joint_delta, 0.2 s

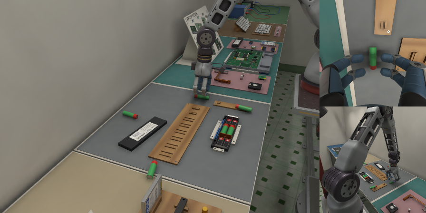R joints -16 37 118 0 26 -78, 747 131 31, 0 0 -100, -7 100 0, 34, tips 18 -25 131, 18 25 130, -18 25 130, -18 -25 130. Torso joints 408. Base. Camera 459 1222 583, 36 -80 -49, -91 -41 0

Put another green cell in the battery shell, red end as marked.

R499500501498499505501t500500500i500500500m500500500r500500500 B500500500
